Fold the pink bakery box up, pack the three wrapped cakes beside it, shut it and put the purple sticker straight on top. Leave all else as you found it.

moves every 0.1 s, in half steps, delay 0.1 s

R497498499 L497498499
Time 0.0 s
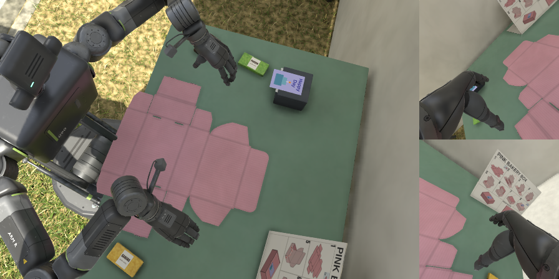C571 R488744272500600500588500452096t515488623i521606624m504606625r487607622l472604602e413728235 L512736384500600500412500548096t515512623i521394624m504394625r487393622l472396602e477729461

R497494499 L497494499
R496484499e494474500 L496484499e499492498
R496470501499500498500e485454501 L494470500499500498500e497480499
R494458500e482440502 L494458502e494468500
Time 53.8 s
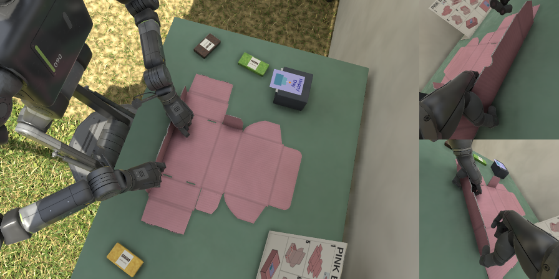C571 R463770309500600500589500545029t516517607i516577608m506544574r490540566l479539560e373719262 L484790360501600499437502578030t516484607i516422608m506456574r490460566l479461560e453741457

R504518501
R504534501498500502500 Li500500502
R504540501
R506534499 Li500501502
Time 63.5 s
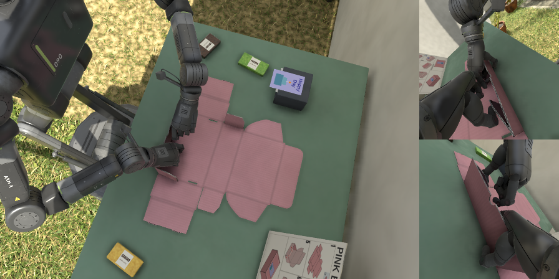C571 R476790331502600501591498541030t516516607i516579608m506544574r490540566l479539560e386738280 L486778354500600500529500596029t516483607i516423607m506456574r490460566l479461560e479724451

L502498502
Ri499501503 L529498508
L545498516500498500500
L548498524500494500500
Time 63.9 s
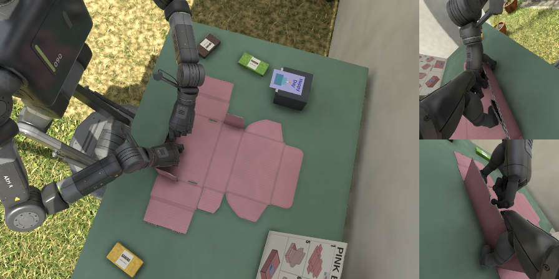C571 R476790331502600501591498541029t516517607i516579608m506544574r490540566l479539560e386738280 L486777354500600500529500596029t516483607i516423607m506456574r490460566l479461560e479724452

Rt501499500 L547498530500484500500
Ri500501503 L541498533500474500500
L529496530500474500500
L518492526500480500500
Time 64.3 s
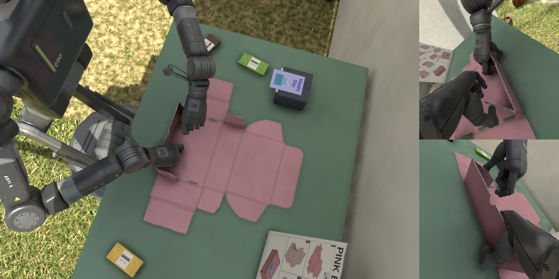C571 R476790331502600501591498541030t517516607i516578608m506544574r490540566l479539560e386738280 L495777360500600500518500598029t516483607i516423607m506456574r490460566l479461560e479722456

Rt499500500 L511492521500486500500
Ri500500502 L508490515500488500500
L506492511500490500500
L503492508500494500500
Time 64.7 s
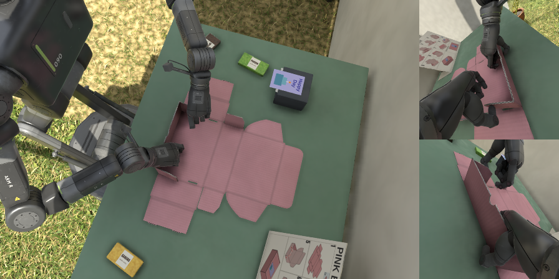C571 R476790331502600501591498541030t516516607i516578608m506544574r490540566l479539560e386738280 L498776365500600500506500600029t516483607i516423607m506456574r490460566l479461560e477721462

L503484508500496500500
L501474508502496500500
L501462506502496500500
L500456502
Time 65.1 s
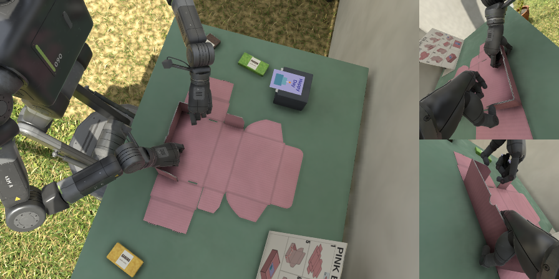C571 R476790331502600501591498541030t516516607i516578608m506544574r490540566l479539560e386738280 L499772367500600500502500600029t516483607i516423607m506456574r490460566l479461560e477720464

Ri500500502 L500470500
hold
Ri500499502
L500500500
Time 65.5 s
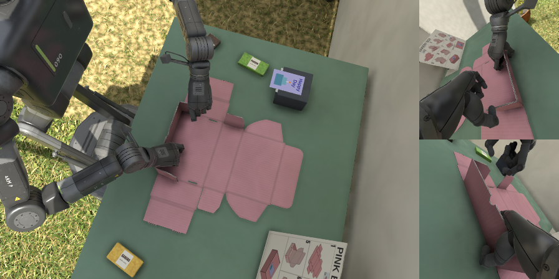C571 R476790331502600501591498541030t516516607i516578607m506544574r490540566l479539560e386738280 L499766367500600500501500600029t516483607i516423607m506456574r490460566l479461560e478718465

R494508497 L499500496
R492490497t499501499 L501498476
R490470499 L500496454
R490448501i500499500 L498494444e519504451
R488440502t500499500i500500498 L499498448500502500500
